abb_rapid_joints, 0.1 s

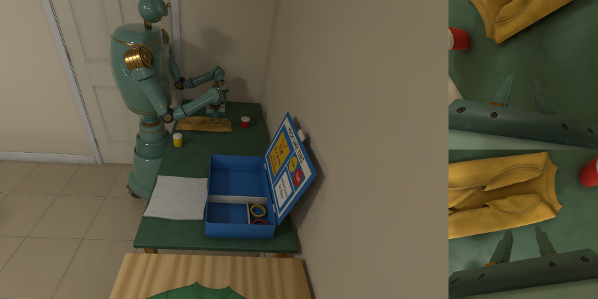R joints 23 3 -18 100 153 133 62, 451 -106 844, 8 26 -96, 99 5 9, 41. L joints 22 -1 -5 100 145 130 13, 485 167 849, 20 -21 -96, -75 60 -28, 37. Torso joints 359. Base. Camera 473 -1424 1597, 2 80 -59, 100 1 5
T_ROB_R: MoveAbsJ [23.2,3.0,-17.8,99.7,152.6,133.2,61.5], vmax, fine, tool0;
T_ROB_R: g_MoveTo 40.9;
T_ROB_L: MoveAbsJ [22.5,-1.0,-4.9,99.8,144.6,130.1,13.0], vmax, fine, tool0;
T_ROB_L: g_MoveTo 36.8;
Set_torso [358.5];
Set_base [0.0,0.0,0.0];

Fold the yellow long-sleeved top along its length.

T_ROB_R: MoveAbsJ [23.5,2.7,-17.6,98.9,152.6,132.8,61.4], vmax, fine, tool0;
T_ROB_L: MoveAbsJ [23.2,-1.6,-4.9,98.6,143.9,130.4,13.9], vmax, fine, tool0;
